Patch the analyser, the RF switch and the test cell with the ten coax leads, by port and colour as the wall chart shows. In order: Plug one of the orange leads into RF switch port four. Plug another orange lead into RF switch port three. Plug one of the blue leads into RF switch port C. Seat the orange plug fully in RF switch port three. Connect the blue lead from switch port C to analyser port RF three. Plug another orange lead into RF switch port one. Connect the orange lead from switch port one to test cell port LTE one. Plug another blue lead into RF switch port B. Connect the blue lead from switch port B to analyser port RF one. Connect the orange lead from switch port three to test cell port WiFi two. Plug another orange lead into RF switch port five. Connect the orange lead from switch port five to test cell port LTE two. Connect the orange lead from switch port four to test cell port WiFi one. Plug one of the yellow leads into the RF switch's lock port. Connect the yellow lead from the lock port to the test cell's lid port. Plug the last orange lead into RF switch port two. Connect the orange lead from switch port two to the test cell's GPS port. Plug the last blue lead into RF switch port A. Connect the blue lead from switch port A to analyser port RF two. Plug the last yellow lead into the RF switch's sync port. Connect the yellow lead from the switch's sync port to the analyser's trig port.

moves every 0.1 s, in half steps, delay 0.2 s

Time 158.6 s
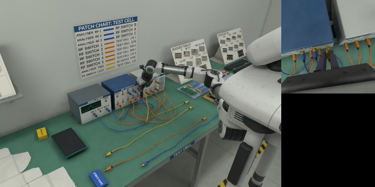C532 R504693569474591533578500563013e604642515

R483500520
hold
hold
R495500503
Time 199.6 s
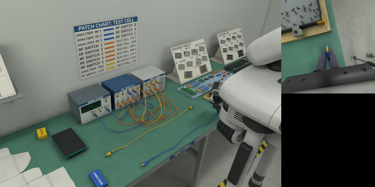C532 R635712538533591527563500422013e681634465

R398452496500470500500e469474542
R391458497500466500500e468480546
R389462499500464500500e461484551
R387466499500464500500e455486554
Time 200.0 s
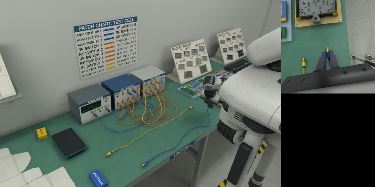C532 R615701537528590532575500434013e676628472

R387470499500464500500e453488554
R385472501499462502500e447490555
R385474501499462502500e443492553
R385478501500462500500e437494554
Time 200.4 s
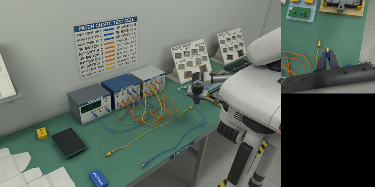C532 R591694536519590538590499457013e666625483

R382480501502462501500e433496553
R384480502502464501500e430498550
R384482502500464500500e427500547
R383484504500462500500e425502543
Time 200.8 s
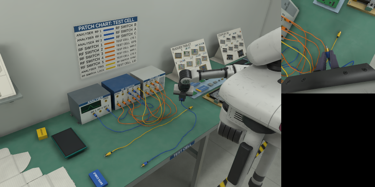C532 R567689537508591542599500483013e653623495

R381484502500462500500e425504540
R383486504500462503500e423508536
R383490504500462503500e421510532
R384494505500464500500e418512530
